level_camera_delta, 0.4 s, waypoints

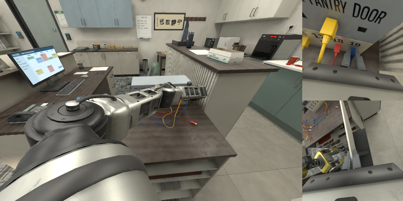R 522 171 -117, -30 81 50, 94 34 0, 4. L 264 435 638, -7 71 70, 100 1 9, 14. Base. Head 55 35. Camera 501, 0 57 82, 100 0 0

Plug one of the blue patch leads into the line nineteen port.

R500499502500500501496 L499500501502501500514 B500500500
